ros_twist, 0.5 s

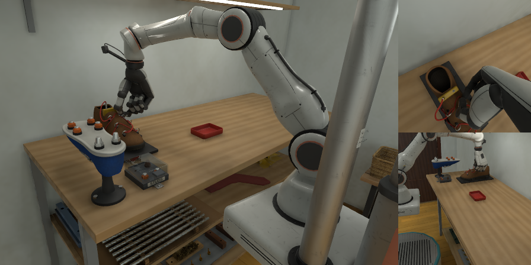R 706 255 101, -22 51 -83, 48 -69 -54, 0, tips 30 54 155, 27 74 156, 10 63 92, -14 60 82, -31 59 74. Base. Camera -253 597 445, 75 -55 -37, -58 -82 4

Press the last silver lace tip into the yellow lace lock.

twist: {linear: {x: 0.000, y: 0.000, z: 0.000}, angular: {x: 0.00, y: 0.00, z: 0.00}}
gripper: {position: 0.010}
thumb: {thumb_x: -0.008, thumb_y: -0.016, thumb_z: 0.000}
index: {index_x: -0.004, index_y: 0.028, index_z: 0.000}
middle: {middle_x: -0.001, middle_y: 0.001, middle_z: 0.011}
ring: {ring_x: 0.001, ring_y: -0.005, ring_z: 0.014}
little: {little_x: 0.000, little_y: -0.004, little_z: 0.006}
cmd_vel: {linear: {x: 0.000, y: 0.000}, angular: {z: 0.000}}
